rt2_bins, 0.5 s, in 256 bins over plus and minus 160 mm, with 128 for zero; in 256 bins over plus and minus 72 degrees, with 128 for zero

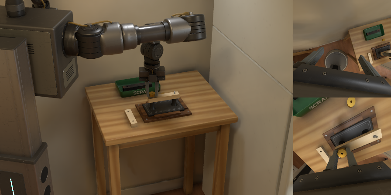R 387 -406 902, 0 0 -100, 28 -96 0, 26. L 336 19 1171, 34 0 -94, 1 -100 0, 110. Base. Camera -1361 -798 1930, 84 20 -51, 23 -97 -1

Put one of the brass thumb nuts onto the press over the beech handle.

0 128 128 128 128 128 31 208 128 128 128 128 128 128 0 128 128 128
